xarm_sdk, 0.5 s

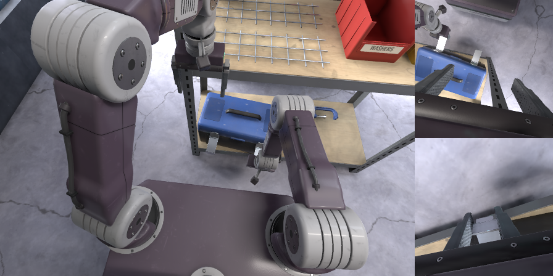R 396 -176 185, 28 -4 -96, 14 99 0, 42. L 418 73 659, 0 0 -100, 0 100 0, 110. Camera 4 8 1152, 47 5 -88, 12 -99 0
right.set_servo_cartesian([395.5, -175.8, 185.0, -179.9, 16.4, 172.1])
right.set_gripper_position(324)
left.set_servo_cartesian([417.9, 73.4, 658.9, -180.0, -0.1, 180.0])
left.set_gripper_position(850)

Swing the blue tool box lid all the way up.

right.set_servo_cartesian([396.1, -175.7, 181.3, -179.9, 16.0, 172.2])
right.set_gripper_position(806)
left.set_servo_cartesian([418.3, 73.2, 658.9, -180.0, -0.1, 180.0])
